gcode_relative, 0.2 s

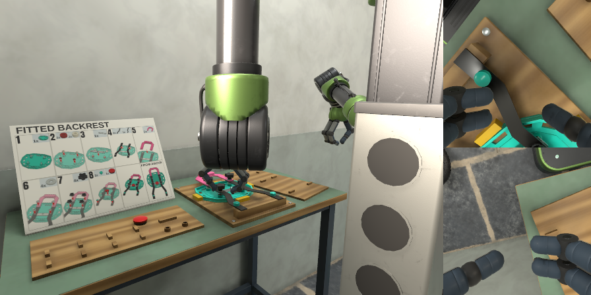R 307 -425 168, 0 0 -100, 15 99 0, 23, tips 0 -20 129, 12 20 131, -12 20 131. L 356 54 69, -1 0 -100, 78 63 -1, 43, tips 0 31 129, 12 -29 130, -12 -30 131. Base. Camera -286 510 355, 81 -56 -19, -57 -82 0

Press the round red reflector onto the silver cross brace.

T1 G91 G1 X0.0 Y0.0 Z0.0 A0.0 B0.0 C0.0 S23.1
T2 G91 G1 X16.5 Y55.2 Z0.1 A0.0 B0.1 C-2.9 S43.6
